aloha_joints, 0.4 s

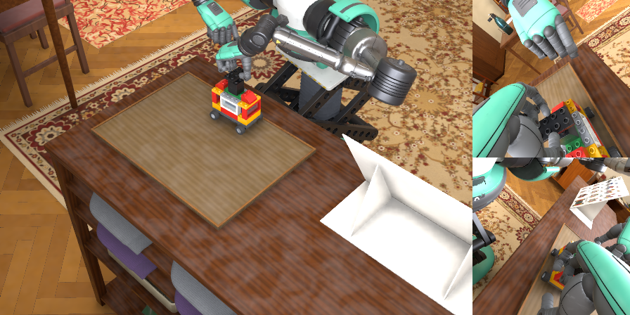R joints 114 46 -71 120 123 -75 -27, 367 -19 984, 1 0 -100, -26 97 0, 22, tips 16 21 107, 17 72 108, 7 44 74, -10 40 66, -21 39 59. L joints 135 68 -94 123 123 -67 -19, 425 127 983, 1 0 -100, -26 97 -1, 16, tips 17 -25 107, 17 -67 108, 6 -45 63, -10 -42 56, -22 -41 51. Torso joints 125. Base. Camera 1163 1217 1969, -40 -59 -70, -82 57 -1
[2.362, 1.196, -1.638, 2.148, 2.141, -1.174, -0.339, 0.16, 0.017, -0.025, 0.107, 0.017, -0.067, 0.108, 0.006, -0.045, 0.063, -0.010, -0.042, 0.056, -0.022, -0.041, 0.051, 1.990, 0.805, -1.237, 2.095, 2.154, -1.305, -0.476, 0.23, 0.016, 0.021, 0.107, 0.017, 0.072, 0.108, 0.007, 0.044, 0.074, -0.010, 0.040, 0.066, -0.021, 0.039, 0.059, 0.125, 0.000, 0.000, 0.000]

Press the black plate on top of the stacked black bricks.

[2.336, 1.177, -1.645, 2.102, 2.180, -1.202, -0.361, 0.00, 0.017, -0.031, 0.104, 0.018, -0.061, 0.106, 0.006, -0.045, 0.063, -0.011, -0.042, 0.057, -0.021, -0.041, 0.052, 1.991, 0.806, -1.237, 2.096, 2.154, -1.305, -0.476, 0.23, 0.016, 0.021, 0.107, 0.016, 0.072, 0.108, 0.007, 0.044, 0.074, -0.010, 0.040, 0.065, -0.021, 0.039, 0.059, 0.125, 0.000, 0.000, 0.000]
